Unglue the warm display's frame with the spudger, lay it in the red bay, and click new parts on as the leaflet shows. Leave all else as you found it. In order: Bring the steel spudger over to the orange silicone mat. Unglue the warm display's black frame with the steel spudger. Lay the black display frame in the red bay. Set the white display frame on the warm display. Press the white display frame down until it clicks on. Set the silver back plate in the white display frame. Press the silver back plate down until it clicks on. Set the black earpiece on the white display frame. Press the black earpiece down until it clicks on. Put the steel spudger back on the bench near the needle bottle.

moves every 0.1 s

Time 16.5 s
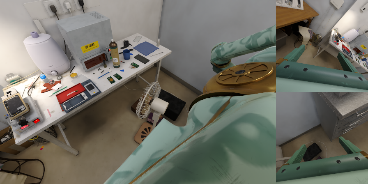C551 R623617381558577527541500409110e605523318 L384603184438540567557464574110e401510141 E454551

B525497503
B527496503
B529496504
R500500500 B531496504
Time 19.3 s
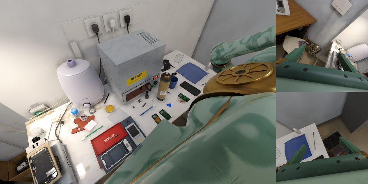C551 R623617381559577527541500409110e604523319 L384603184438541567557464574110e400510142 E454551

B525497503
B522497503
B520498502
B517498502
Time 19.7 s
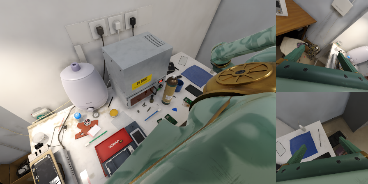C551 R623617381559577526541500409110e605523318 L384603184438541567557464574110e401510141 E454551

B514498502
B512498502
B509499501
B506499500
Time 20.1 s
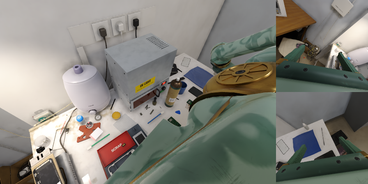C551 R623617381559577526541500409110e605523318 L384603184438541567557465574110e401510141 E454551

hold
hold
hold
hold
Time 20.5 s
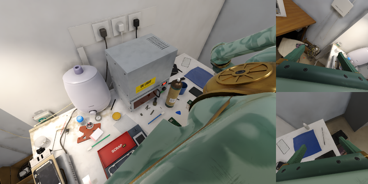C551 R623617381558577527541500409110e605523318 L384603184438540567557465574110e401510141 E454551

hold
hold
hold
hold
hold
